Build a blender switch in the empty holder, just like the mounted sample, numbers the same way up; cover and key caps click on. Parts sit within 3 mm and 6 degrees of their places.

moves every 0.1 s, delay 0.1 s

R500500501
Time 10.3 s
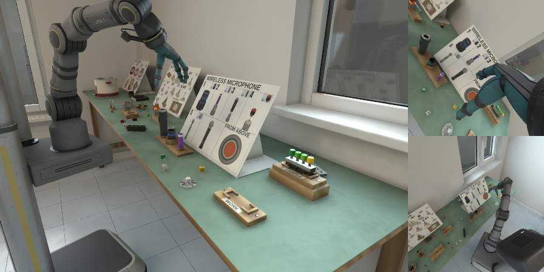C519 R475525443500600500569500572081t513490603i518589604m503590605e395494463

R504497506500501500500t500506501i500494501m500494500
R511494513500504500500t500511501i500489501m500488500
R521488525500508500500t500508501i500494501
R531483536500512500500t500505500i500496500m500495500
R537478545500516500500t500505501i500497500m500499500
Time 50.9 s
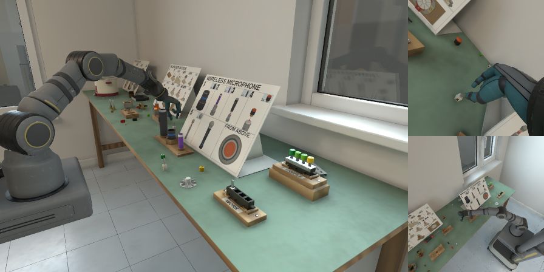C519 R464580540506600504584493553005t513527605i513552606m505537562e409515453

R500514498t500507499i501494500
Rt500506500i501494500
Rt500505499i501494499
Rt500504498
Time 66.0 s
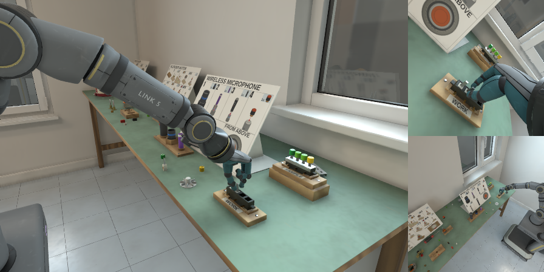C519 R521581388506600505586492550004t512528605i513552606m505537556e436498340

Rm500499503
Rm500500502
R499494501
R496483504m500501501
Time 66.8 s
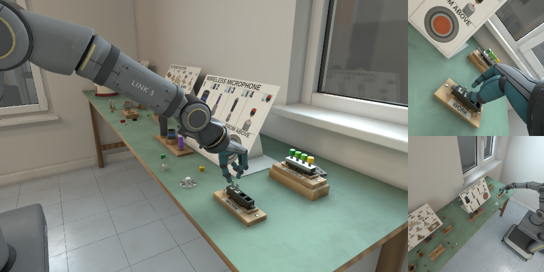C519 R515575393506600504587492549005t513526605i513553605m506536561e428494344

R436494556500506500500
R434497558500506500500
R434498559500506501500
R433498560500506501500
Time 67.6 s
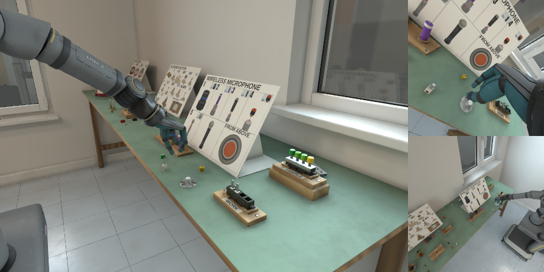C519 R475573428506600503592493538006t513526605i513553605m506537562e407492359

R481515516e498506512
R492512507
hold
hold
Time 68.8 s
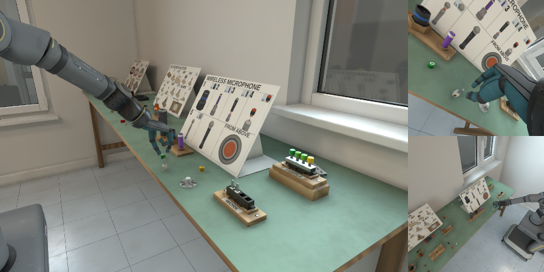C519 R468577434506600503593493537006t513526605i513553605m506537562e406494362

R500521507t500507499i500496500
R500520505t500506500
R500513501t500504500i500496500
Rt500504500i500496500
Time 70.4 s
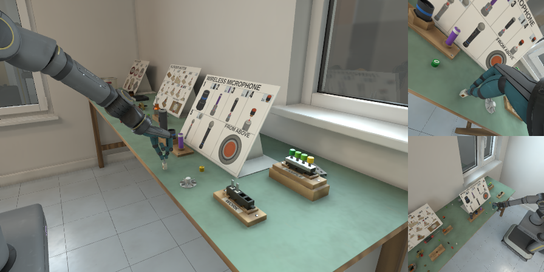C519 R469580436506600503593493536000t513534605i514547606m506537556e406495365

R533448468500498500500
R546456456500497500500
R556469446500497500500
R562481441500497500500
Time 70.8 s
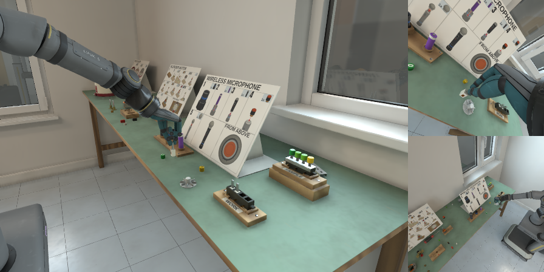C519 R481565424506600503592493539000t513534605i514547606m506537556e409491354

R564490438500497500500
R565495438500497499500
R566500437500496499500
R566503437
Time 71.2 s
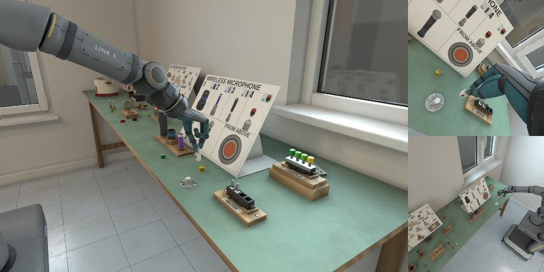C519 R498563408506600503591493541000t513534605i514547606m506537556e413490349

R563509440500497499500
R558517445
R546524456500498500500
R531527470
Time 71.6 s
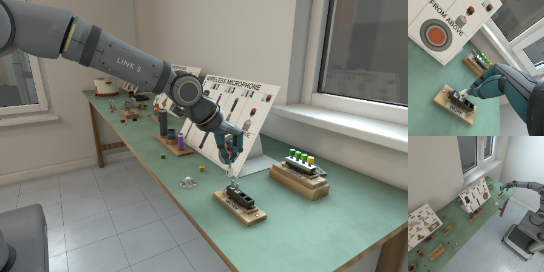C519 R520567388506600503590493544000t513534605i514547606m506537556e427494345

R516523484
R506515493
hold
hold
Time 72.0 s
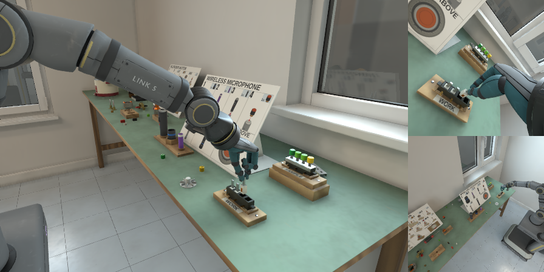C519 R524573384506600503589493545000t513534605i514547606m506537556e432496343

hold
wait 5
R500499500500499499500
R498499499501499499500
R498501499501498499500
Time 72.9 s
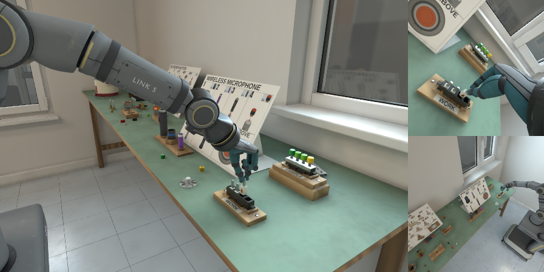C519 R524573384506600503589493545000t513534605i514547606m506537556e432496343

R498503499501499499500
R500506499
R500507500
R500508500
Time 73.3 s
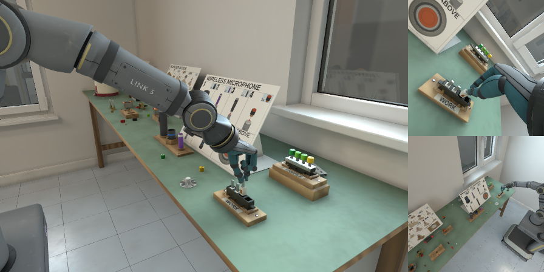C519 R523574384507600504589491546000t513534605i514547606m506537556e432496342

R500508500
R500508500
R500508500
R500507500
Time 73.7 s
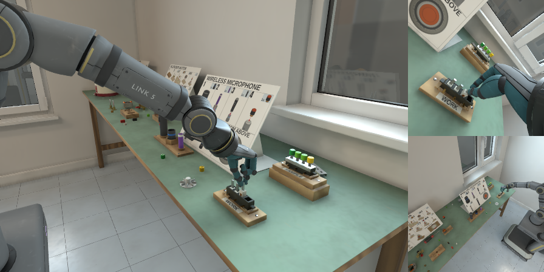C519 R523576384508600504588491546000t513534605i514547606m506537556e433497342

R500507500
R501506499
R501505499
R501504500
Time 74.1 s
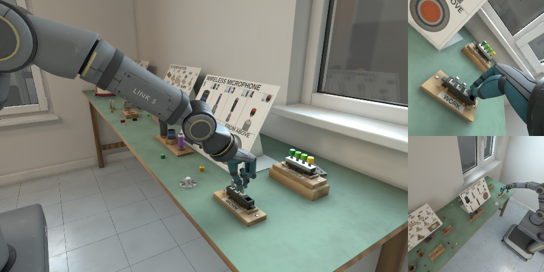C519 R523579384507600504589491546000t513534605i514547606m506537556e434497342

R500502500
hold
hold
hold
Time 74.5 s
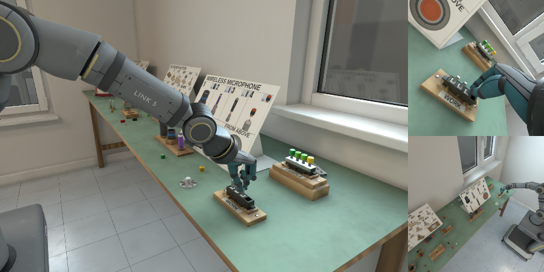C519 R523580384508600504589491546000t513534605i514547606m506537556e434498342

Rt500504499i500496499
Rt500499500i500499500
Ri500501500
Rt500498500i500501500
Rt500498500i500502500
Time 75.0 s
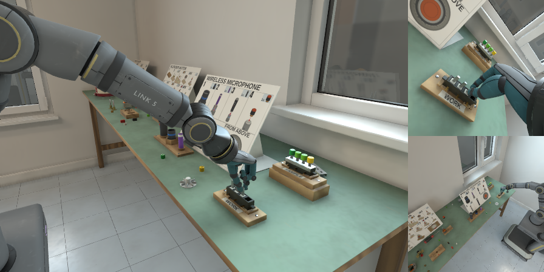C519 R523580384508600504589491546000t513533605i513548606m506537556e434497342

Rt500497500i500503500
Rt500493499i499506499m500500502
Rt500494499i499504499m500500504
Rt500496500m500500504
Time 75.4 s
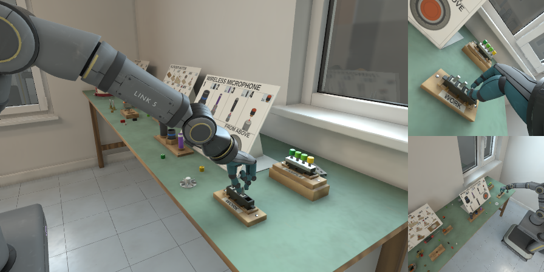C519 R523580384507600504589491546004t512528605i513552605m506537557e434498342

Ri500501500m500500504
R501492500500499500500i500499500
R502479501500498500500i500499500
R505460505499494501500m499500501
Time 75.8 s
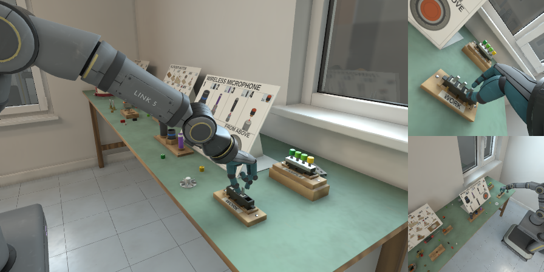C519 R523578384507600504588491546006t512526605i513552605m506537561e433497342

R509442510498487503500
R513428514497480504500t500495499i500505500m500500501
R516420517497475505500i500506500m500500501
R515424516497475504500
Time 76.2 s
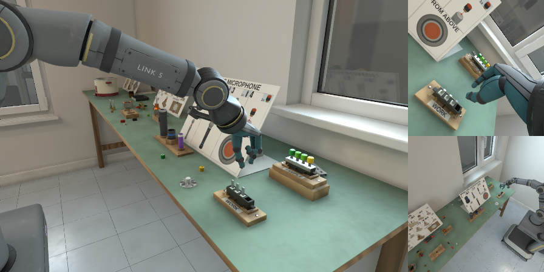C519 R527558388504600502579496561010t512523604i513555605m505537562e434498341

R513436514497480504500
R509454509498487502500
R505474506499493501500
hold
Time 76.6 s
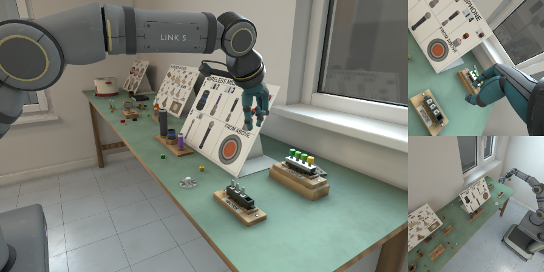C519 R530542391500600500567500574013t512521604i513558605m505537563e441503342

R501496501
hold
hold
B501500500
B508501500
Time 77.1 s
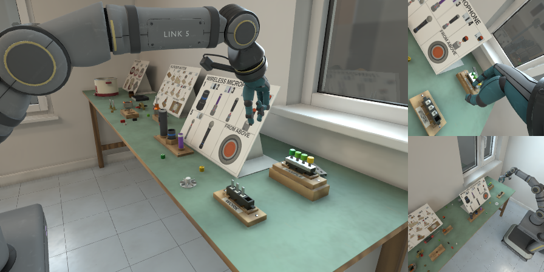C519 R530540392500600500566500575013t512521604i513558605m505537563e442504343

B521504500
B536507500
B548509500
B556510500
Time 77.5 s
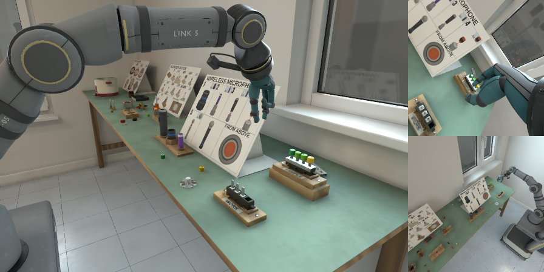C519 R537540398500600500566500575013t512521604i513558605m505537563e452504352

B561511500
B561511500
B556510500
B547508500
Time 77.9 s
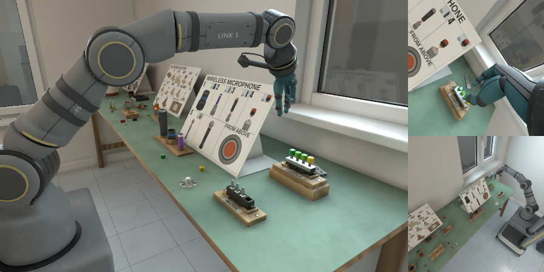C519 R556540415500600500566500575013t512521604i513558605m505537563e470504368

B535506500
B520503500
hold
B501500500
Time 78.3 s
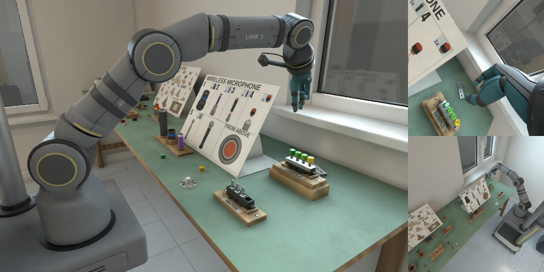C519 R566540424500600500566500575013t512521604i513558605m505537563e478504375

B501501500
B503501500
B504501500
B505501500
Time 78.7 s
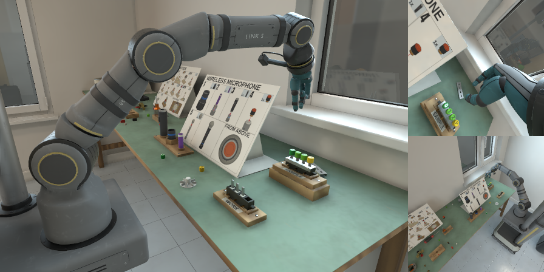C519 R566540424500600500566500575013t512521604i513558605m505537563e478504376

B505501500
B506501500
B507501500
B508501500
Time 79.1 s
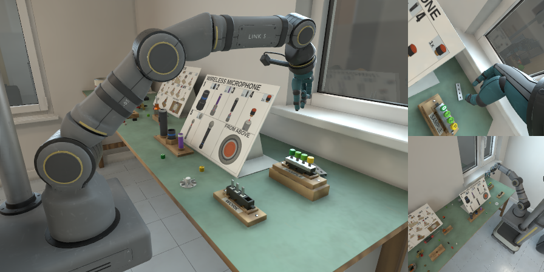C519 R567540425500600500566500575013t512521604i513558605m505537563e480504377

B509501500
B509502500
B510502500
B510502500
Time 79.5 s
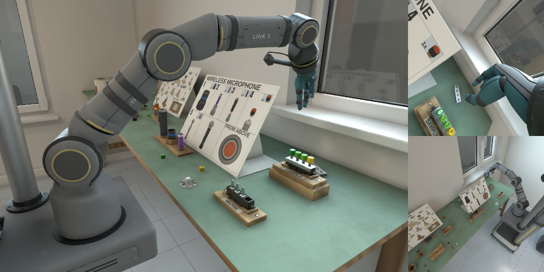C519 R570540428500600500566500575013t512521604i513558605m505537563e483504380

B511502500
B511502500
B511502500
B511502500
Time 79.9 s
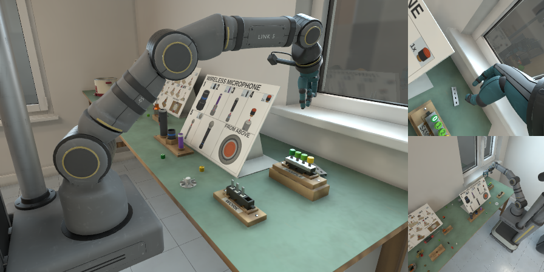C519 R574540431500600500566500575013t512521604i513558605m505537563e486504383

B512502500
B512502500
B511502500
B511502500
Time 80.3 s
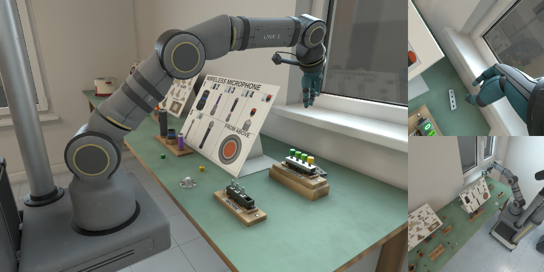C519 R577540434500600500566500575013t512521604i513558605m505537563e490504386

B511502500
B510502500
B509502500
B509501500
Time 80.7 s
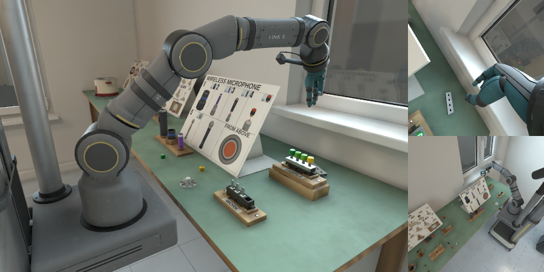C519 R580540437500600500566500575013t512521604i513558605m505537563e492504388

B509501500
B508501500
B507502500
B507501500
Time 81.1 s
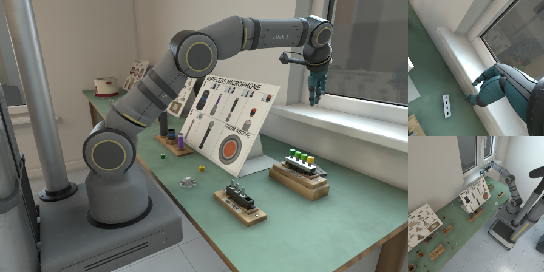C519 R583540439500600500566500575013t512521604i513558605m505537563e495504391

B506501500
B505501500
B503501500
B503500500
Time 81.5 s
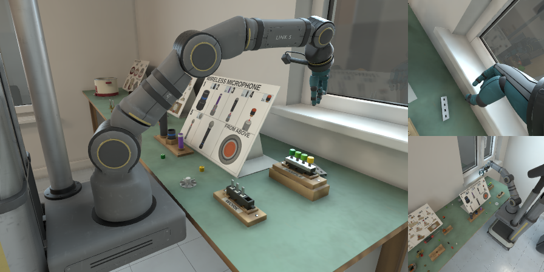C519 R585540441500600500566500575013t512521604i513558605m505537563e497504392

hold
hold
hold
hold
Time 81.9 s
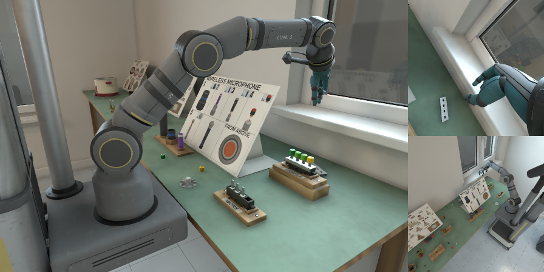C519 R585540441500600500566500575013t512521604i513558605m505537563e498504392

hold
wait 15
R497500512500503500500t501504500i500496500
R492500526500507500500
R486500547501514499500i500496500
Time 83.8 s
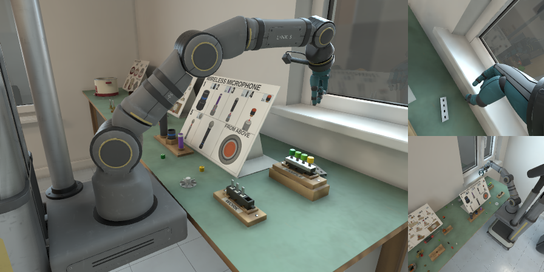C519 R585540442500600500567500574011t513523604i513556605m505537563e497504394

R481499562501522499500t500503500i500497499m500500499
R479499573501529498500t500500501i500499500m500499500
R478499575501532498500t500501500i500498500m500500499
R480499567501530497500t500504499i500495499m500500498
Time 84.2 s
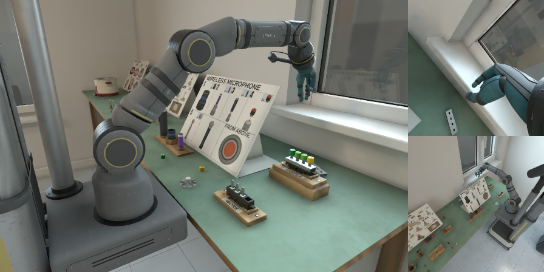C519 R580540458501600500580499560007t513526604i513553605m505537562e493503402

R484499554501525497500t500502500i500499500m500501500
R490499534501517498500t500499500i500501500m500500501
R495499517
hold
